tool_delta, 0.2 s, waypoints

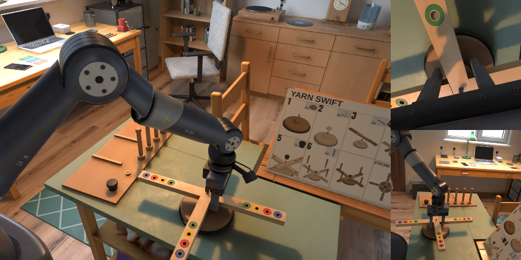R 79 609 536, 0 100 0, -36 0 -93, 52. Base. Camera 682, 1 57 82, 100 -2 0

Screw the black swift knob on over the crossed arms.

R500500494500500500500
